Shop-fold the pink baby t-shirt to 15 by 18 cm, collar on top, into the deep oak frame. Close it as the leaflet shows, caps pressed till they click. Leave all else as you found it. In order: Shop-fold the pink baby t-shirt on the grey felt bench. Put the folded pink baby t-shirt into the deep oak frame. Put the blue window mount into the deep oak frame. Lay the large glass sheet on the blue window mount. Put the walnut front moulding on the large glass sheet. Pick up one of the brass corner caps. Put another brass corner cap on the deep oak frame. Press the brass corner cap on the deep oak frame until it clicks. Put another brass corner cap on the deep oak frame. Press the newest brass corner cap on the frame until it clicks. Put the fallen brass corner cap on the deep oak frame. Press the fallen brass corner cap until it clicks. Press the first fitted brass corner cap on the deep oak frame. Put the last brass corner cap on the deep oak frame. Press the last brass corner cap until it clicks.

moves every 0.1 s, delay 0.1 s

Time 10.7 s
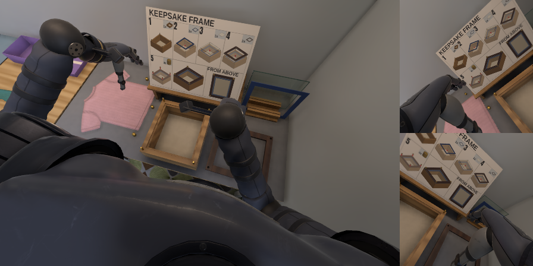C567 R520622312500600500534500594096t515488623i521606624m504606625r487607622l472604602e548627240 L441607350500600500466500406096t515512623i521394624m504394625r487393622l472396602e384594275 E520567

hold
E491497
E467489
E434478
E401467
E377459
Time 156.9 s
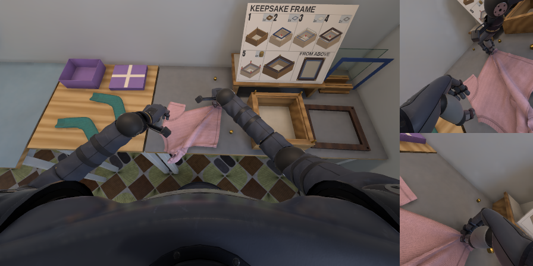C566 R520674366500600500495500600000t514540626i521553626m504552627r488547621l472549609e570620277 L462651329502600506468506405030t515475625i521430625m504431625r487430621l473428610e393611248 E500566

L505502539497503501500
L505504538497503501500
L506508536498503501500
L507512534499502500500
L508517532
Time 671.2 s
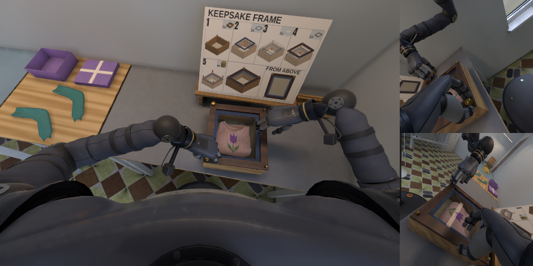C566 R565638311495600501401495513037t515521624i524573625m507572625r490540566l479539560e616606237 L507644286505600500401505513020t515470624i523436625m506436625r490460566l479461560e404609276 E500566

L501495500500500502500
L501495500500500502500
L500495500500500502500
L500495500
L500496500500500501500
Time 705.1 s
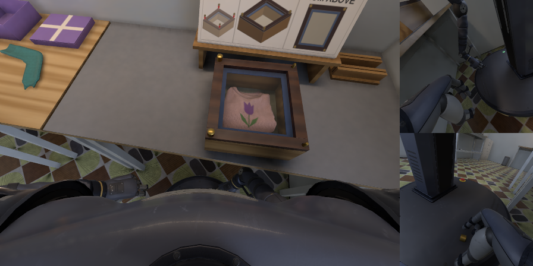C566 R534736251508591459402499480048t508493624i519568629m507544574r490540566l479539559e567630237 L442658257500600500403500474028t515475625i523432626m506431626r490460566l479461560e362555239 E500566

Rt499493497i501502500
Rt499493497i500502500
Rt499494497i500502500
Rt500497499i500502500
Ri500502500
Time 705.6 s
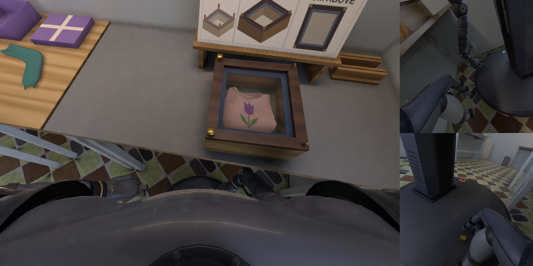C566 R534736251508591459402499480057t507483620i520566629m507544574r490540566l479539559e567630237 L442658257500600500403500474028t515475625i523432626m506431626r490460566l479461560e362555239 E500566

Ri500502500
Rt500499499i500502500
Ri500502500
Ri500502500
Rt501501501i500502500
Rt504516505i498509500
Rt508523506i496526498
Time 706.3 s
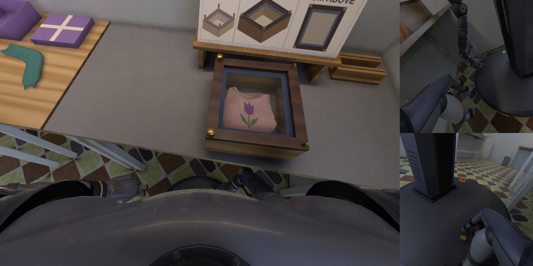C566 R534736251508591459402499480055t507482619i520561628m507544574r490540566l479539559e567630237 L442658257500600500403500474028t515475625i523432626m506431626r490460566l479461560e362555239 E500566

Rt507513503i496530498
Rt504496500i497535495
Rt502488499i499524496
hold
Rt500496499
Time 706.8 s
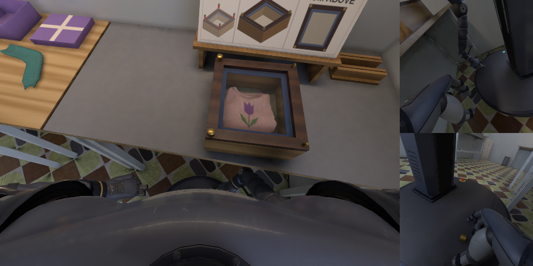C566 R534736251508591459402499480065t515492624i515601625m507544574r490540566l479539559e567630237 L442658257500600500403500474028t515475625i523432626m506431626r490460566l479461560e362555239 E500566

hold
Ri500501500
hold
hold
hold
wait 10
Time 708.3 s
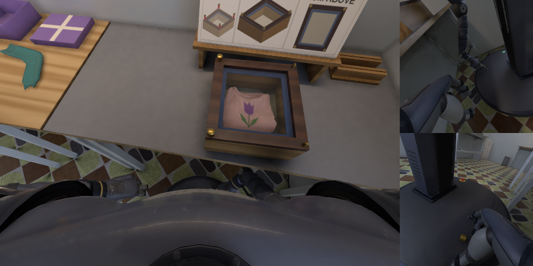C566 R534736251508591459402499480072t515488623i515606624m507544574r490540566l479539559e567630237 L442658257500600500403500474028t515475625i523432626m506431626r490460566l479461560e362555239 E500566

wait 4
R499502500500499500500
R499503500
R500504500
R500504500500500499500
R499504500
R499504500
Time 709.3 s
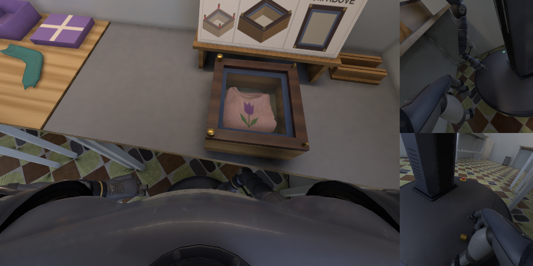C566 R534737251509591459402500479072t515488623i515606624m507544574r490540566l479539559e566630239 L442658257500600500403500474028t515475625i523432626m506431626r490460566l479461560e362555239 E500566

R500503500
hold
hold
R500500500
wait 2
Rt500510501i500495501
hold
Ri500495501
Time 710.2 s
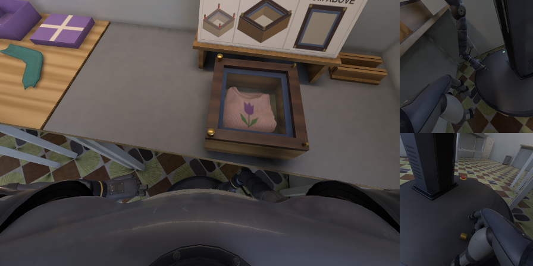C566 R534739251509591459402500479069t515490623i515604624m507544574r490540566l479539559e565630240 L442658257500600500403500474028t515475625i523432626m506431626r490460566l479461560e362555239 E500566

Rt500506500i500492500
Rt500507500
Rt500507500i500494500
Rt500507500i500493500
Rt500507500i500493500
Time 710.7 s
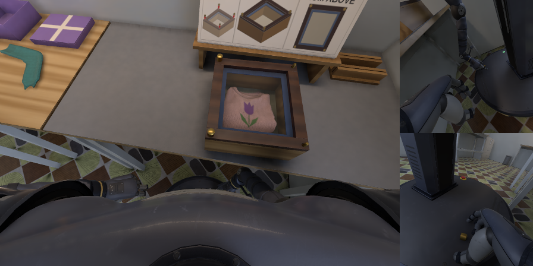C566 R534739251509591459402500479050t515503624i515593625m507544574r490540566l479539559e565630240 L442658257500600500403500474028t515475625i523432626m506431626r490460566l479461560e362555239 E500566

Rt500506500i500493500
Rt500505500i500493500
Rt500505500i500493500
Ri500494500
Rt500503500i499495500
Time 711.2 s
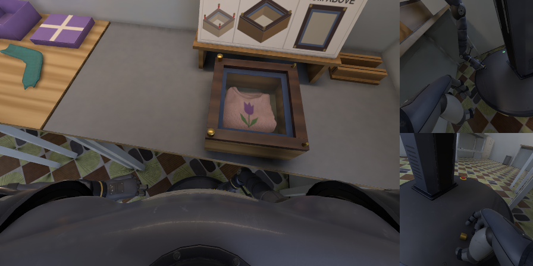C566 R534739251509591459402500479036t515512624i515582625m507544574r490540566l479539559e565630240 L442658257500600500403500474028t515475625i523432626m506431626r490460566l479461560e362555239 E500566

Rt500503500i499495500
Rt500503500i500495500
Rt500504500i500496500
Rt500504500i500496500
Rt500504500i500496500
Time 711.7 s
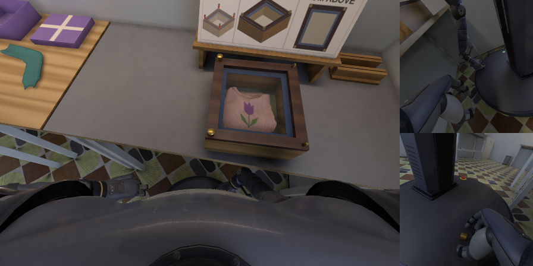C566 R534739251509591459402500479027t515517624i515574625m507544574r490540566l479539559e565630240 L442658257500600500403500474028t515475625i523432626m506431626r490460566l479461560e362555239 E500566

Rt500504500i500496500
Rt500504500i500496500
Rt500504500i500496500
Rt500504500i500496500
Rt500504500i500496500
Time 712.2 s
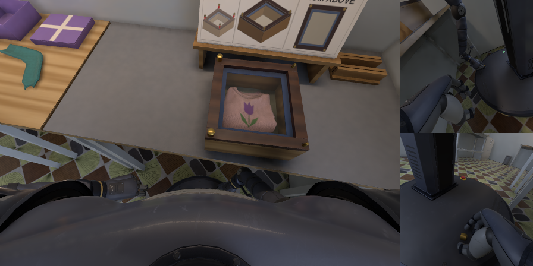C566 R534739251509591459402500479018t515523624i515569625m507543574r490540566l479539559e565630240 L442658257500600500403500474028t515475625i523432626m506431626r490460566l479461560e362555239 E500566

Rt500504500i500496500
Rt500504500i500496500
Rt500504500i500496500
Rt500504500i500496500
Rt500504500i501496500
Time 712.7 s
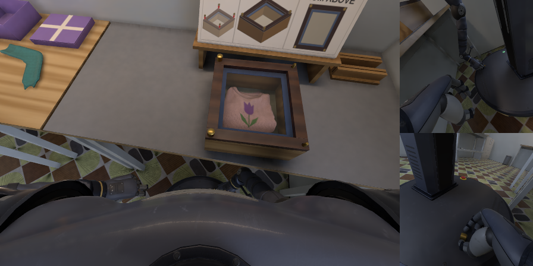C566 R534739251509591459402500479010t515528624i515563625m507544574r490540566l479539559e565630240 L442658257500600500403500474028t515475625i523432626m506431626r490460566l479461560e362555239 E500566

Rt500504500i501496500
Rt500504500i501496500
Rt500502499i500498499
Rt500506498i500494498m500500499r500500499l500500499
Rt501510497i501490497m500500497r500500497l501500497
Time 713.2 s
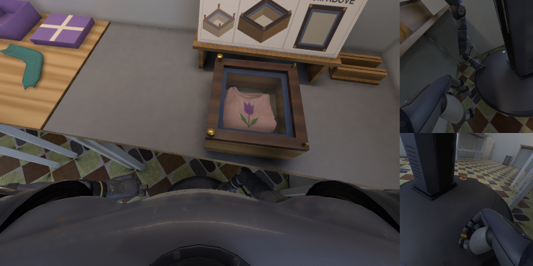C566 R534738251509591459402500479005t515531624i516559625m507544574r490540566l479539559e565630240 L442658257500600500403500474028t515475625i523432626m506431626r490460566l479461560e362555239 E500566

Rt501511497i502490497
Rt501511497i502489496m500500497r500500497
Rt501511497m500500497r500500497l501500498
Rm500500497l500500498
Ri501490497m500500497r500500497l500500498
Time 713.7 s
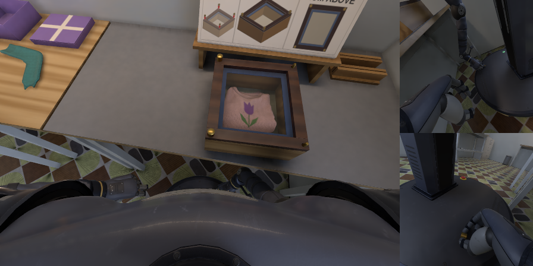C566 R534738251509591459402500479004t515532624i516558625m507544569r490540561l479539556e565630240 L442658257500600500403500474028t515475625i523432626m506431626r490460566l479461560e362555239 E500566

Rm500500497r500500497l500500498
hold
Rm500500497r500501498l500501498
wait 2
Rm500501498r499501499l500501499
hold
